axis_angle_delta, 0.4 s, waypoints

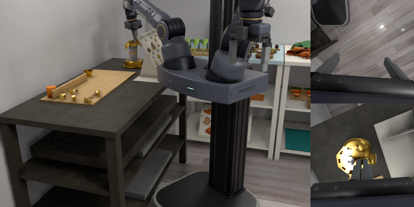R -149 -806 197, -21 -6 -98, -27 96 0, 4. L 310 438 329, 0 0 -100, 9 100 0, 110. Base. Camera 1130 1044 581, -57 -74 -35, -79 62 -3

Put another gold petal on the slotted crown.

right position: 0.0 0.1 -1.1; gripper: 0.0
left position: 0.1 0.0 0.0; rotation: -0.85 0.52 0.00 0.1
base: 0.0 0.0 0.0
